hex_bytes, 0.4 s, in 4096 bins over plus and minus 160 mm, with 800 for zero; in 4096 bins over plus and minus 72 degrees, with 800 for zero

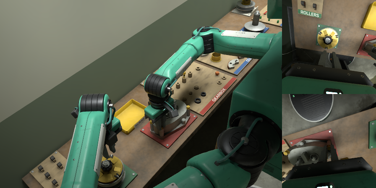R -4 804 693, 1 100 0, -74 0 -67, 12. L -177 706 512, 0 100 0, 66 0 75, 19. Base. Camera 880, -7 67 74, 99 10 0

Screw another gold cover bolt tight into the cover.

8047FE801800800800C16800800800800800800D49800800800
